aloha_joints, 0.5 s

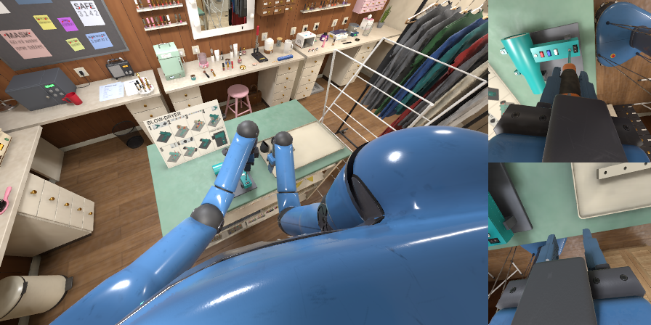R joints 23 8 105 0 -113 -23, 441 -370 122, 0 0 -100, 0 -100 0, 42. L joints -49 41 72 0 -113 -62, 459 -214 225, 0 0 -100, -93 36 0, 30. Torso joints 827. Base. Camera 95 -30 860, 50 -23 -83, -42 -91 0
[-0.849, 0.711, 1.258, -0.001, -1.968, -1.089, 0.32, 0.405, 0.134, 1.836, -0.001, -1.968, -0.406, 0.45, 0.827, 0.000, 0.000, 0.000]

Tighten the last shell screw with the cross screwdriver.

[-0.846, 0.716, 1.248, -0.002, -1.965, 0.024, 0.00, 0.404, 0.133, 1.836, -0.001, -1.968, -0.406, 0.45, 0.827, 0.000, 0.000, 0.000]
